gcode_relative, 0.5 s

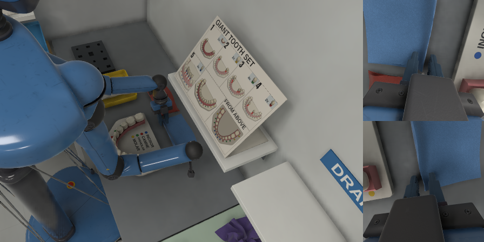R 406 -372 19, 21 33 -92, 88 -48 2, 23. L 508 -185 18, -13 -30 -95, -88 48 -2, 23. Base. Camera -205 -684 1252, 51 28 -81, 61 -79 10

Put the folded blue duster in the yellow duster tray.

T1 G91 G1 X3.1 Y-1.7 Z0.5 A0.1 B0.2 C0.1 S15.5
T2 G91 G1 X2.9 Y-1.6 Z1.1 A0.1 B-0.1 C-0.1 S14.4
